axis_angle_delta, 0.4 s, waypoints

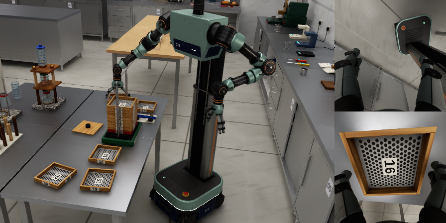R 213 -630 27, 0 0 -100, 78 -63 0, 126, tips 0 -92 134, 12 90 136, -12 90 136. L 123 280 163, 0 0 -100, -27 -96 0, 126, tips 0 75 145, 12 -74 147, -12 -74 147. Base. Camera 1456 1323 1085, -60 -66 -45, -75 65 4

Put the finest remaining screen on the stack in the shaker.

right position: 0.0 0.0 -0.9; rotation: -0.89 -0.04 -0.45 0.2; thumb: 0.0 -0.1 -0.1; index: 0.0 0.0 0.0; middle: 0.0 0.0 0.0
left position: 0.0 0.0 0.0
base: 0.0 0.0 0.0
